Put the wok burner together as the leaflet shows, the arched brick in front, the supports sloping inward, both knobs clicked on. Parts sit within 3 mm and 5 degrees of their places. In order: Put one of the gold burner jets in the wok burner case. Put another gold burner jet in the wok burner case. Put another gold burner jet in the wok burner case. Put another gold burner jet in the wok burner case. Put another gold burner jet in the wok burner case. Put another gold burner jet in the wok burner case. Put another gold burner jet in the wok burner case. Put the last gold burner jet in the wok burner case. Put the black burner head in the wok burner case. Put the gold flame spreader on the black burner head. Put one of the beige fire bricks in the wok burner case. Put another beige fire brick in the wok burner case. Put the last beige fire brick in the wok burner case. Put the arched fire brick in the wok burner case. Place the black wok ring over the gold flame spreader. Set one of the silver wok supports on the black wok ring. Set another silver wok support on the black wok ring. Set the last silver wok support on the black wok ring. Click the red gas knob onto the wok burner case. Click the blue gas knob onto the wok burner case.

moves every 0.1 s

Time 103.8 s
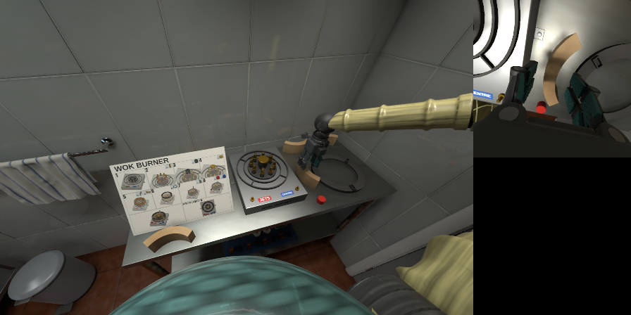C544 R592642387500600500597500526062e660528305

R497506498
R498507498
R499508498500499500500
R499513499
R499518500e498506508
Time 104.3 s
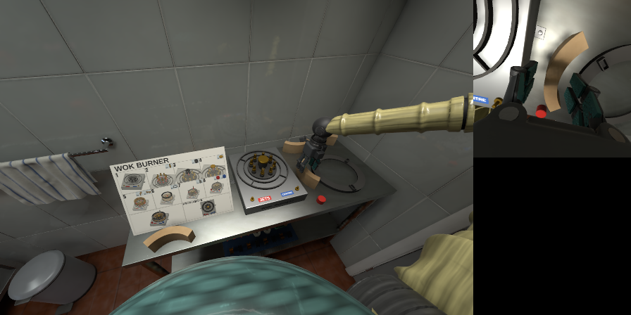C544 R591647387500600500596500526062e659529307

R499520500e499508508
R500518499e499505506
R500512500e498504505
R499507500e499503503
R499503500
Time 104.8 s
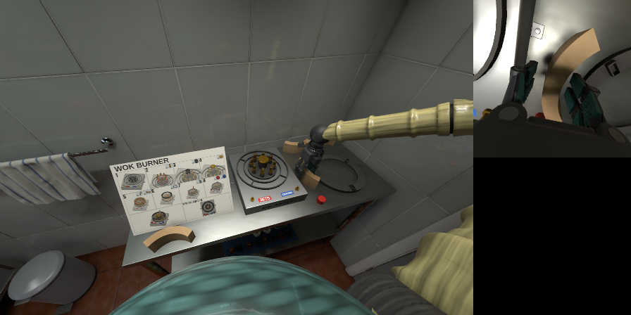C544 R591655387500600500596500526062e658532311

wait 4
R499499499
hold
hold
hold
R499499500500500500460
R499499500500500500460
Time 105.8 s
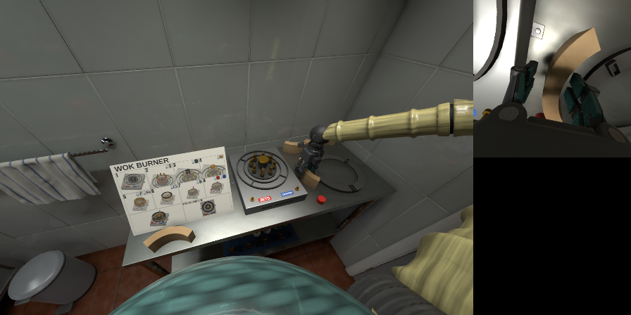C544 R591655387500600500596500526056e658532311

R499500500500500500460
R499500499500500500466
hold
hold
R499495500
R499486500
